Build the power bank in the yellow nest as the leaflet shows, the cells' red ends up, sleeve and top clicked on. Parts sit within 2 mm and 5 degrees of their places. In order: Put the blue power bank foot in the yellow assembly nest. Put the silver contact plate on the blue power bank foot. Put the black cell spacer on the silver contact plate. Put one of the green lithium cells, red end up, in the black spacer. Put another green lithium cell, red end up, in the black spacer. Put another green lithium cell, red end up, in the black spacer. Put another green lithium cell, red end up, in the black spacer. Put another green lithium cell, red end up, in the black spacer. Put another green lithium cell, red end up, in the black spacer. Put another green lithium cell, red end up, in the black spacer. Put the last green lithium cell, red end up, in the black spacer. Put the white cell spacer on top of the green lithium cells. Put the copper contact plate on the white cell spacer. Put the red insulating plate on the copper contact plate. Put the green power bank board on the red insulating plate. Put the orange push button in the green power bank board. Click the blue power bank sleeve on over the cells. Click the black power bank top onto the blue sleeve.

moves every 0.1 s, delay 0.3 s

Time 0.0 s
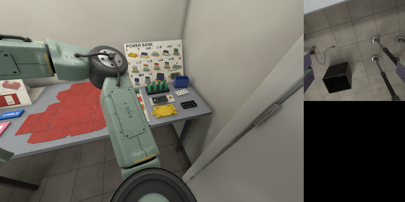C544 R391574276500600500600500496120e464540322 E502544

hold
E510500
E534501
E568501
E600502
E619502
E622502
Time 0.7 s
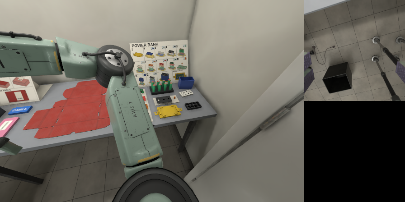C544 R395574283500600500599500488120e471540324 E506544

E607501
E575501
hold
hold
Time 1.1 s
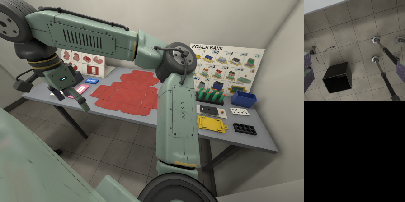C545 R432574324500600500582500443120e518540324 E534545

hold
hold
hold
hold
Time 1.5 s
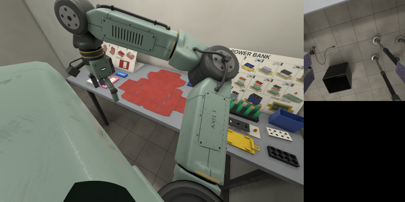C545 R451574334500600500569500428120e535540317 E546545

hold
B503502502
B510509509
B520518518
B530526526
B537533532
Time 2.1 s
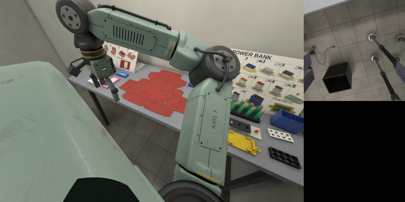C545 R451573335500600500569500428120e536540317 E546545

B540536535
B541536535
B539534534
B532528528
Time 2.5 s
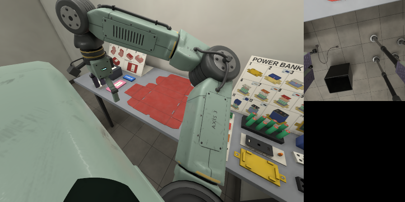C545 R451574334500600500569500428120e537540313 E546545

B524522522
B512512512
hold
hold
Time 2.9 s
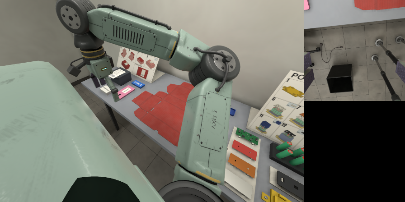C545 R451574334500600500569500428120e536540314 E546545

hold
hold
hold
hold
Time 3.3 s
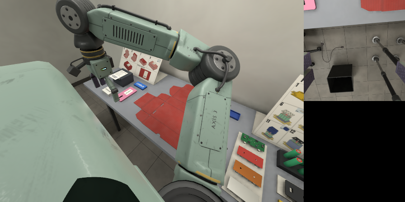C545 R451573334500600500569500428120e536540318 E546545

E495500
E476500
E445501
E412501
E382502
E361502
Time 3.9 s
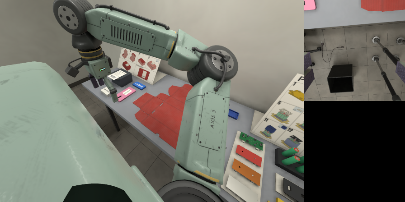C545 R449574333500600500571500430120e533540318 E544545

E352503
E355503
E369502
E395502
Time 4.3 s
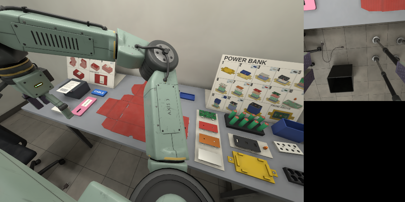C545 R409573304500600500594500467120e492540327 E519545

E429501
hold
hold
hold
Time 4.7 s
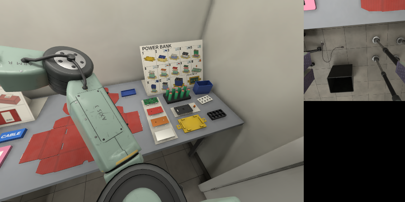C546 R382573244500600500597500524120e439539309 E485546

hold
hold
hold
hold
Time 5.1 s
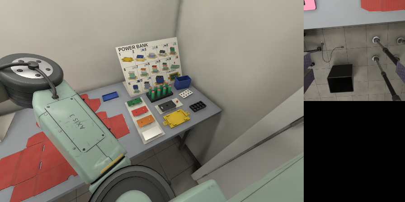C546 R381573230500600500593500537120e429539301 E478546

R504502514500500500486
R509505528
R513507540500499500500
R515508545
R516509549
R516509549e536513530
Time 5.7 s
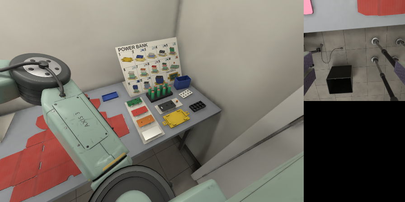C546 R383574236500600500593500537113e433541306 E478546

R516509549500499499500e544502526
R516508549e544502522
R516508548501499500500e545501518
R515509548e545501515
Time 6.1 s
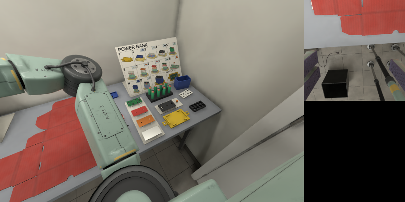C546 R390578256499600500593501538106e446548320 E478546

R516509549e542507514
R516508548500499499500e542505511
R515508548e541501507
R515508549501499500500e539503505
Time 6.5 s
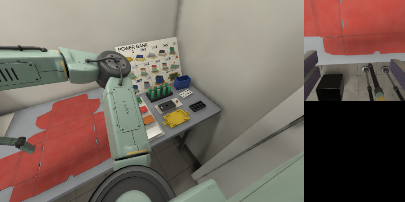C546 R397582277499600500592501539106e467548328 E478546

R515509548e538499501
R516509549e535500500
R516508548500499500500e528506501
R516509549e525511502
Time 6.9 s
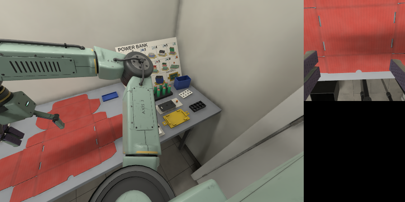C546 R404585298500600500591500541106e484551332 E478546

R516509549e525500497
R516509549501499500500e522497496
R516508549e517503498
R516509549e512510501
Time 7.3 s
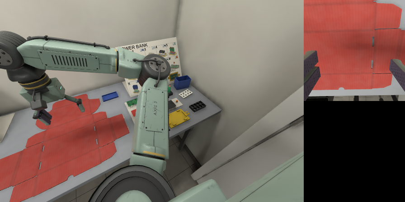C546 R411589319499600499591501542106e498553332 E478546

R515509549501499500500e509510501
R516509549e508506500
R516509549e507495497
R515508548501499500500e503494498
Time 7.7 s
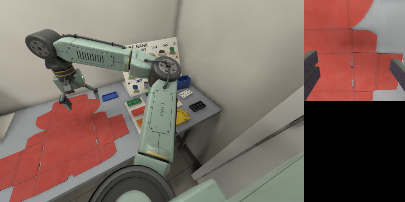C546 R419593340500600499590501543106e506555331 E478546

R514507545
R512508539
R509508529
R506507521
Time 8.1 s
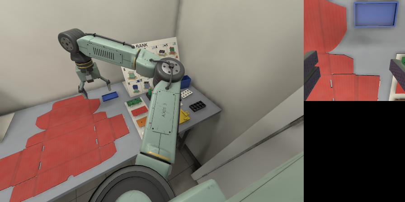C546 R426597361500600499590500544106e509555331 E478546

R502504511
hold
hold
hold
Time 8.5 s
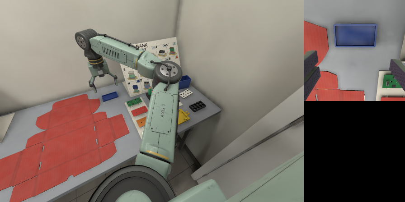C546 R430600374500600500590501544106e508558332 E478546

hold
hold
R498511502500499500500e499502501
R496524505e497508503
R495534507e497514504
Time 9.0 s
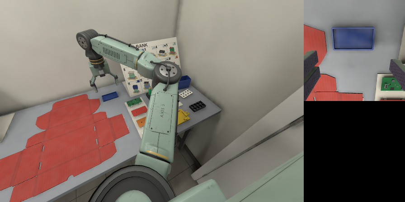C546 R430600375500600500590500544106e508558332 E478546

R495535508
R496529506
R497520504500499500500
R498510502
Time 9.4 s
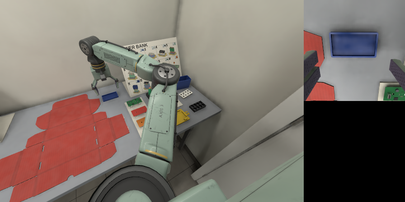C546 R429607377500600500589500545106e507562333 E478546

hold
hold
hold
hold
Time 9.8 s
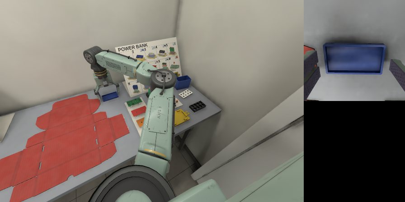C546 R428619379500600500589500546106e505567334 E478546

R500504500
R500508500
R501508500
R501505500
R500502500
hold
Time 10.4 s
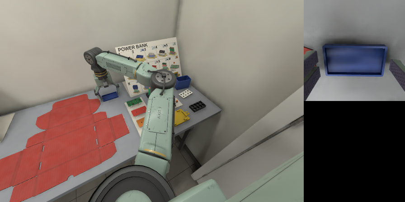C546 R428620379500600500589500546106e505568334 E478546

hold
hold
R500500500500501500487
hold
hold
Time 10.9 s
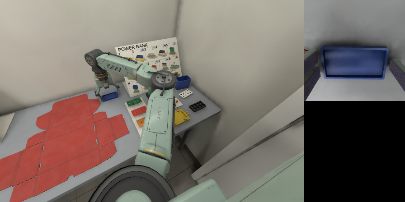C546 R428621379500600500589500546106e506568334 E478546

hold
hold
hold
R500500500500500500494
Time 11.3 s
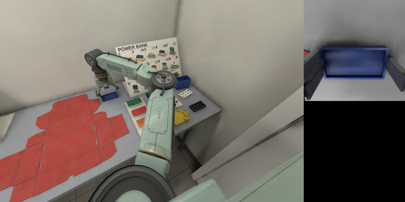C546 R428621379500600500589500545096e506569334 E478546

hold
hold
hold
hold
R500491500
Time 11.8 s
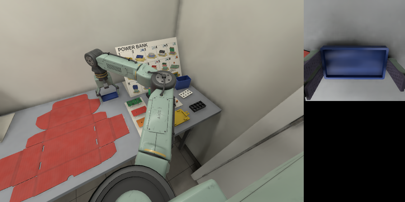C546 R428621379500600500589500545096e506569334 E478546

R502482498
R508478488e511485495
R516481477
R525488466
R530496461
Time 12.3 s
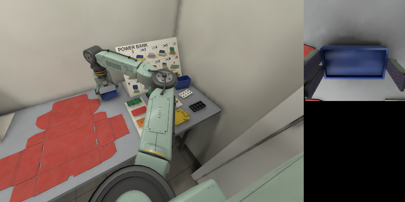C546 R428616378500600500589500545096e506567334 E478546

R533500458e542499484
R534500458e541497481
R536500460e541498478
R538501462
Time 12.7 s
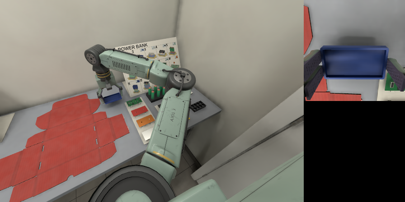C546 R439612363500600501589500545096e520563329 E478546

R541501464
R544500467
R547500472e541504464
R548500477
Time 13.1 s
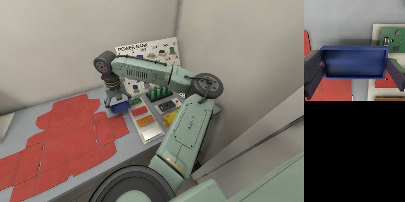C546 R455612347500600501589500545096e538563319 E478546

R549500481
R552500486e536501451
R553500491e531491447
R554500495e526499450
